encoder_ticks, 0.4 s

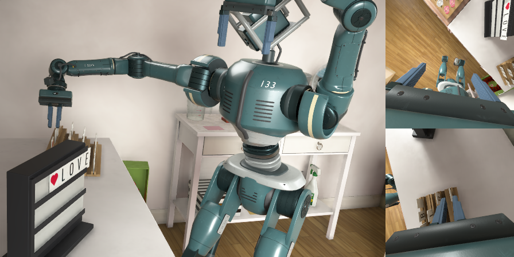R joints 104 92 -109 67 -59 78 102, 389 -607 172, 33 37 -87, 75 -67 0, 15. L joints 160 13 -133 68 -24 106 -143, 399 121 556, 0 0 -100, 0 -100 0, 110. Torso joints 386. Base. Camera 1288 646 637, -78 -56 -28, -61 79 11
3230,3098,811,2812,1373,2933,3212,15,3868,2195,538,2818,1772,3254,420,110,386,0,0,2048

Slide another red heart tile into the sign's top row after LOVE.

3185,3083,777,2794,1422,2876,3161,15,3868,2196,538,2818,1772,3254,420,110,386,0,0,2048
